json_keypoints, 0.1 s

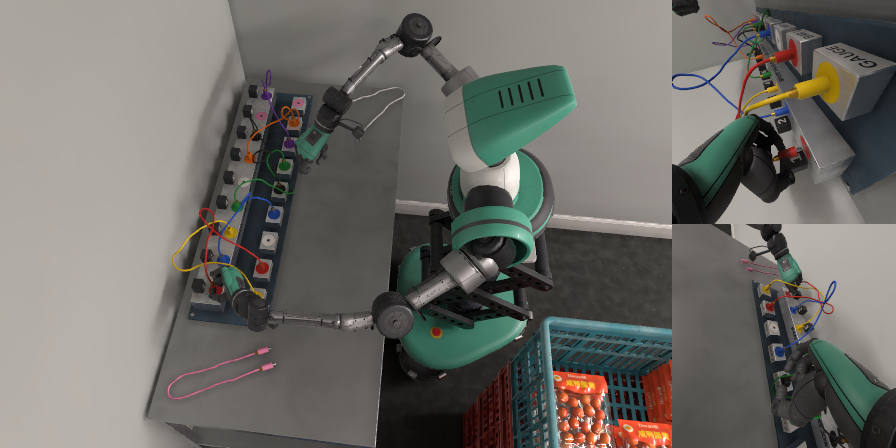R 535 -62 167, 5 -5 -100, 66 75 -1, 11, tips 17 29 107, 17 66 107, 6 44 74, -10 40 66, -21 39 59. L 782 298 94, 89 -4 -46, 4 100 -2, 2, tips 18 -34 106, 18 -58 108, 7 -46 61, -10 -44 54, -22 -43 50. Base. Camera 368 874 1412, 6 -51 -86, -100 -8 -2
{"right": {"points": [528.7, -55.7, 286.4, 524.4, -73.7, 166.9, 545.0, -50.3, 166.7], "thumb": [17.0, 28.6, 106.5], "index": [17.4, 65.9, 107.5], "middle": [6.5, 43.9, 73.9], "ring": [-9.7, 40.5, 66.1], "little": [-21.0, 38.7, 59.2]}, "left": {"points": [675.3, 303.3, 148.8, 782.4, 309.4, 93.9, 781.6, 287.2, 94.4], "thumb": [17.8, -34.4, 106.4], "index": [18.3, -57.5, 108.2], "middle": [6.6, -45.8, 61.1], "ring": [-10.5, -43.7, 54.4], "little": [-22.2, -42.5, 50.0]}, "base": [0.0, 0.0, 0.000]}

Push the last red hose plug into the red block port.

{"right": {"points": [528.5, -56.0, 286.6, 524.2, -74.1, 167.0, 545.0, -50.4, 166.8], "thumb": [17.1, 28.6, 106.6], "index": [17.3, 65.5, 107.3], "middle": [6.5, 43.9, 74.0], "ring": [-9.7, 40.5, 66.2], "little": [-20.8, 38.7, 59.2]}, "left": {"points": [675.2, 303.2, 149.3, 782.3, 308.1, 94.5, 781.6, 288.1, 94.9], "thumb": [18.7, -48.8, 98.3], "index": [21.6, -42.9, 99.9], "middle": [6.6, -45.9, 61.3], "ring": [-10.5, -43.8, 55.5], "little": [-21.7, -42.5, 50.0]}, "base": [-0.1, 0.0, 0.000]}
